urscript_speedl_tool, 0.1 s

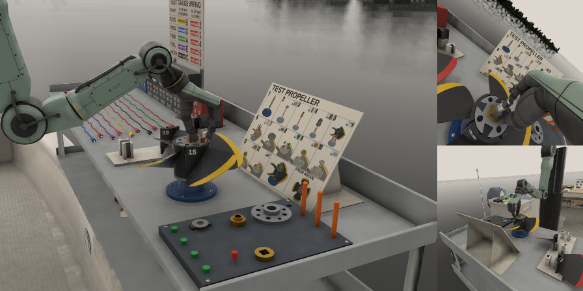R -40 407 1258, 5 100 2, 89 -6 44, 11, tips 20 35 148, 21 78 150, 8 52 87, -13 48 79. Base. Camera 1466, 0 33 94, 100 -1 0

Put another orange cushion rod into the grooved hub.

speedl(in_tool([0.000, 0.001, -0.019, 0.00, 0.00, 0.00]), a=5)
rq_move(231)
set_thumb([0.000, 0.000, 0.000])
set_index([0.000, 0.000, 0.000])
set_middle([0.000, 0.000, 0.000])
set_ring([0.000, 0.000, 0.000])
set_base([0.000, 0.000, 0.00])
